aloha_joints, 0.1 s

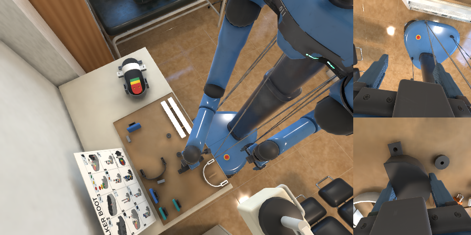R joints -40 15 78 0 -94 39, 426 73 39, 0 0 -100, 2 -100 0, 67. L joints 0 -46 140 0 -95 0, 165 216 104, 0 0 -100, 0 -100 0, 94. Torso joints 755. Base. Camera 546 169 1121, -16 -30 -94, -87 50 -1
[0.002, -0.799, 2.451, 0.000, -1.651, -0.002, 1.00, -0.695, 0.267, 1.370, -0.001, -1.636, 0.680, 0.71, 0.755, 0.000, 0.000, 0.000]

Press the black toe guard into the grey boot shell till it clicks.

[0.002, -0.800, 2.451, 0.000, -1.651, -0.002, 1.00, -0.695, 0.266, 1.389, -0.001, -1.654, 0.680, 0.61, 0.755, 0.000, 0.000, 0.001]
